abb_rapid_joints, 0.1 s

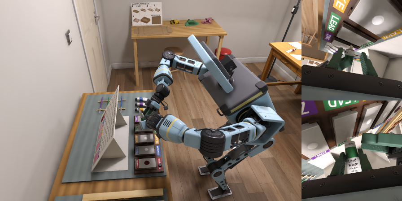R joints 139 39 -108 116 -136 45 -78, 611 -65 102, 69 43 -58, -20 88 43, 33. L joints 144 24 -114 88 -47 35 145, 606 -17 95, 14 -69 -71, 97 22 -2, 46. Torso joints 257. Base. Camera 736 840 972, -15 -77 -63, -98 20 -1
T_ROB_R: MoveAbsJ [139.4,38.6,-107.7,115.8,-136.0,44.6,-78.3], vmax, fine, tool0;
T_ROB_R: g_MoveTo 32.9;
T_ROB_L: MoveAbsJ [143.7,24.2,-114.3,87.7,-46.7,34.6,144.9], vmax, fine, tool0;
T_ROB_L: g_MoveTo 46.0;
Set_torso [257.1];
Set_base [0.0,0.0,0.0];

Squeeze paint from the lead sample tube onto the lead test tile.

T_ROB_R: g_MoveTo 31.1;
T_ROB_L: MoveAbsJ [143.3,23.8,-114.3,87.5,-46.9,33.9,144.7], vmax, fine, tool0;
